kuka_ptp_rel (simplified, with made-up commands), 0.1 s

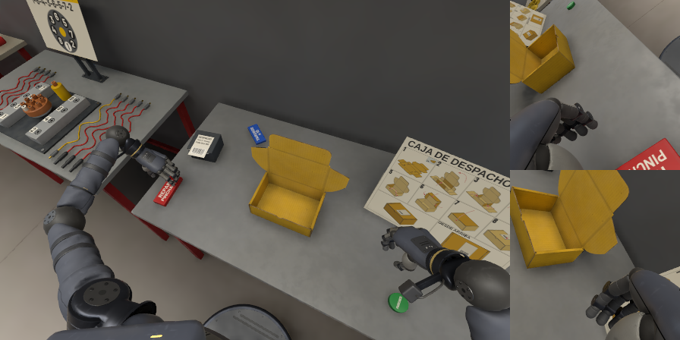R joints 53 68 -26 116 90 -84 1, 471 -290 1052, 0 0 -100, 77 64 0, 27, tips 15 25 124, 21 68 126, 4 67 125, -13 68 121, -28 70 109. L joints 47 70 -38 67 111 -97 -93, 463 499 903, 0 -1 -100, -6 100 -1, 83, tips 15 3 124, 21 -96 125, 4 -96 125, -12 -97 122, -28 -96 107. Torso joints 653. Base. Camera 196 -112 1702, 46 31 -83, 45 -89 -8

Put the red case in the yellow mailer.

R: PTP_REL {A1 0.09, A2 -0.20, A3 -0.13, A4 -0.22, A5 -0.13, A6 -0.08, A7 -0.08}
R: GRIP(26.8)
L: PTP_REL {A1 0.40, A2 -0.43, A3 -0.11, A4 -0.74, A5 -0.39, A6 -0.30, A7 -0.27}
L: SET_little({little_x 0.1, little_y -1.5, little_z -1.5})
